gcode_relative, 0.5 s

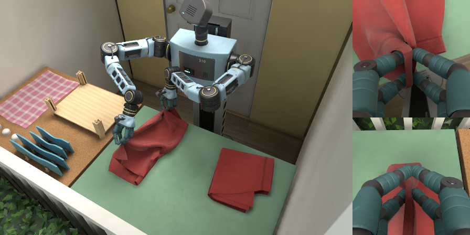R 610 -182 212, 69 -6 -72, -9 -100 0, 0, tips 19 -4 131, 19 6 132, -19 6 133, -19 -8 133. L 250 -123 119, 28 -8 -96, -44 -90 -5, 0, tips 19 7 128, 19 -7 129, -19 -6 129, -19 7 129. Base. Camera 1221 473 1282, -59 -33 -74, -43 90 -6

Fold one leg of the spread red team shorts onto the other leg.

T1 G91 G1 X-2.5 Y-39.2 Z-38.4 A0.2 B0.8 C-1.2 S0.0
T2 G91 G1 X0.4 Y-17.4 Z-23.1 A3.9 B-2.8 C-19.3 S0.0
